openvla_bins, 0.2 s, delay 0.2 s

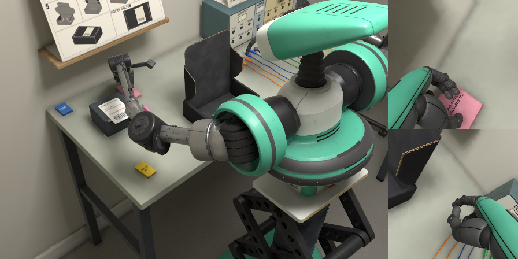R 262 -279 1584, 1 73 68, -88 -32 35, 0, tips 33 78 94, 29 109 121, 5 40 64, -10 37 59, -22 37 54. L -244 -153 1610, -1 72 69, 11 69 -71, 31, tips 11 -25 124, 24 -70 125, 6 -70 125, -10 -40 66, -21 -39 60. Base. Camera 1862, 0 -73 -68

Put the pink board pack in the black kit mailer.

128 128 128 128 128 128 0 128 128 128 128 128 128 128 128 128 128 128 128 128 128 128 138 128 128 127 109 109 86 129 128 128 128 128 128 128 128 128 128 128 128 128 128 128 128 128 128
